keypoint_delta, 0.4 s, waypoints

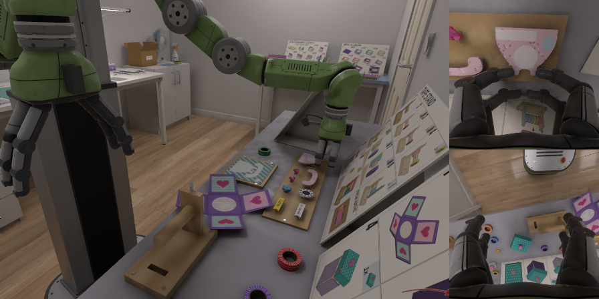R -207 179 346, 0 100 0, 60 0 80, 126, tips 18 -74 147, 18 74 147, -18 74 147, -18 -74 147. L 316 371 731, 0 100 0, 45 0 89, 30, tips 18 24 131, 18 -22 132, -18 -11 127, -18 11 127. Base. Camera 1186, 1 41 91, 100 -3 0

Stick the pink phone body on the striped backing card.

R500500500 L492486499494500486507500513t500493497i500512495m500500500r500500500 B500500500
